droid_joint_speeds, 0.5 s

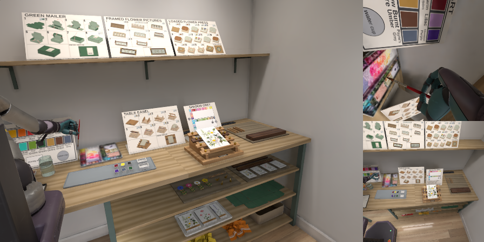R joints -26 50 -34 86 -86 31 67, 705 -132 206, 9 -86 -50, 99 2 15, 0, tips 18 36 107, 19 53 108, 6 44 67, -10 41 61, -21 40 55. Torso joints 690. Base. Camera -597 -272 580, 89 -36 -27, -38 -92 -4

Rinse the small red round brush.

[0.38, 0.32, -0.12, -0.26, -0.76, -0.21, 0.94, 1.00, 0.000, 0.002, -0.003, 0.000, 0.000, 0.000, 0.000, 0.000, 0.000, 0.000, 0.000, 0.000, 0.000, 0.000, 0.000, 0.000, 0.000, 0.000, 0.000]
